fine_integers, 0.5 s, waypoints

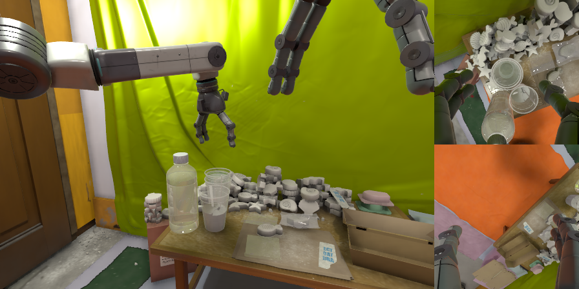R 670 101 381, 0 0 -100, 0 100 0, 126, tips 0 -75 146, 12 74 147, -12 74 147. L 767 538 232, 21 8 -97, 35 -94 0, 94, tips 0 56 146, 12 -55 146, -12 -55 146. Camera 449 -57 369, 46 86 -22, 88 -47 -2
66972,10076,38065,-2,-31394,-29,12610,0,-7487,14559,1151,7361,14675,-1151,7361,14675,76697,53772,23243,-30361,-5428,-3483,9407,0,5603,14585,1152,-5500,14647,-1152,-5527,14648

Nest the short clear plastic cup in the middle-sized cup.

done
